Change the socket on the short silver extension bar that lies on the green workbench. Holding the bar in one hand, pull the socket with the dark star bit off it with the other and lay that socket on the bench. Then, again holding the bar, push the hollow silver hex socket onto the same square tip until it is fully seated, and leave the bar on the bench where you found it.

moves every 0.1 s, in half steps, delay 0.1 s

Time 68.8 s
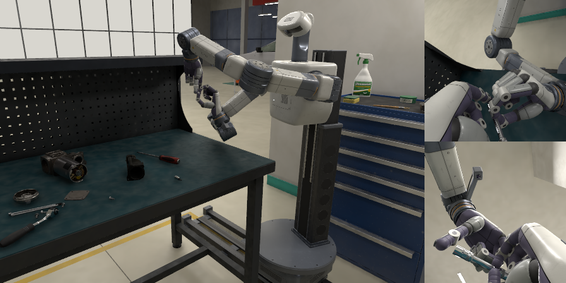C516 R483547593409458503542411518000t518537606i519553608m507545563r490543556l478542551e508595671 L484546588501598482491482402070t515510624i515396624m506456574r490460566l479461560e538526528

Li500508501
Lt500496500i500499500
Lt500496500i500499500
hold
Lt500496500
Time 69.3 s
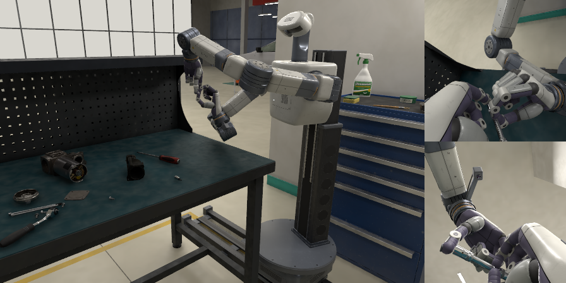C516 R483547593409458503542411518000t518537606i519553608m507545563r490543556l478542551e508595671 L484546588501598482491482402058t516501625i515401625m506456574r490460566l479461560e538526528

hold
Lt500496500i500505501
Lt500479500i500524502m500500498r500500498l500500498
Lt501459495i502544498m500500497r500500497l500500497
Lt504444487i505558490m500500497r500500497
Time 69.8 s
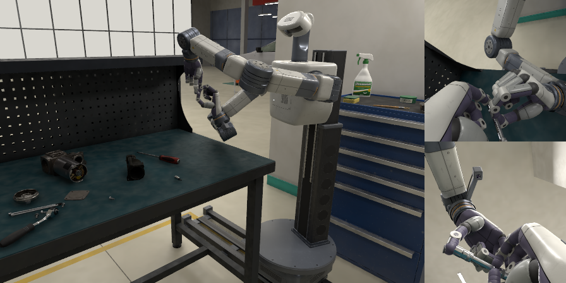C516 R483547593409458503542411518000t518537606i519553608m507545563r490543556l478542551e508595671 L484546588501598482491482402053t516498625i515404626m506456573r490460565l479461559e538526528

Lt504444487i505557490m500500497r500500497l501500497
Lt505444485i502558487m500500497r500500497
Lt510447485m500500497r500500497l501499498
Lt509448486m500500497r500500497l500500498
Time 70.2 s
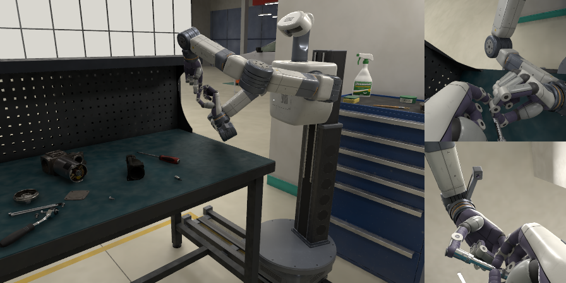C516 R483547594409458503542411518000t517537606i519553608m507545563r490543556l478542551e508595671 L485546588501598482491482402048t514493625i514404625m506456569r490460561l479461556e538525528

Lm500500497r500500497l500500498
Lt501450486i509561489m500500497l500500498
Lm500500497r500499498l500499498
Lt500450486m500500497l500499498
